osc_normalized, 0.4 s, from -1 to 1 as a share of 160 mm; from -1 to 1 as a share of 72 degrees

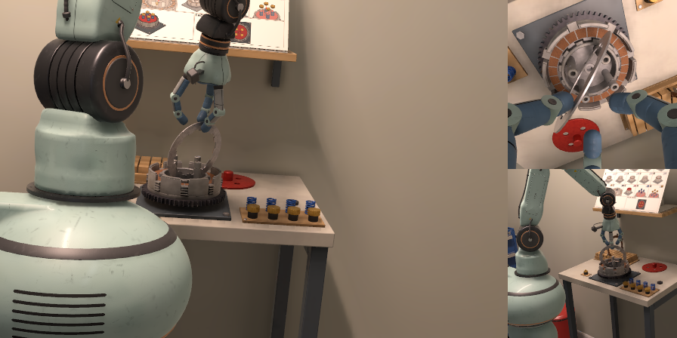R 353 -170 187, 18 14 -97, 75 62 22, 38, tips 0 -28 146, 22 13 145, -23 13 145. Base. Camera -1035 -135 431, 97 -11 -24, -9 -99 9

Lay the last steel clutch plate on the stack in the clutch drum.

[-0.020, -0.012, 0.017, 0.005, -0.004, -0.006, 0.58, 0.000, 0.019, 0.007, -0.013, -0.008, 0.008, 0.013, -0.008, 0.008, 0.000, 0.000, 0.000]
